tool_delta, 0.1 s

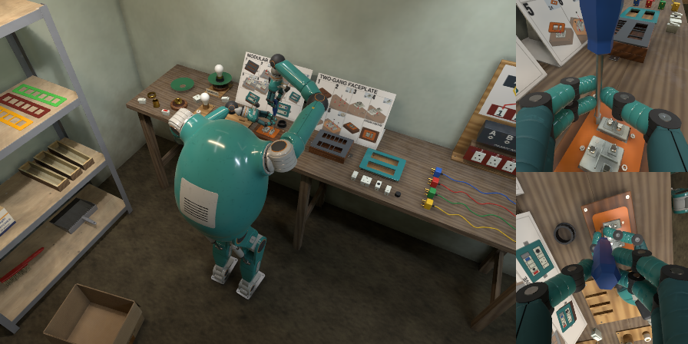R 85 1135 1538, -2 100 0, -66 -1 -75, 14, tips 0 -15 145, 12 18 146, -12 15 146. L 78 1257 1532, 94 33 -11, -12 1 -99, 2, tips 0 7 144, 12 -11 147, -12 -13 146. Base. Camera 2171, 0 73 68, 100 0 0

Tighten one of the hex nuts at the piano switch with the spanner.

R500500500500500500487t500512495i500487496m500496498 L500501500500500500498t500497499i500505498m500504499 B500500500
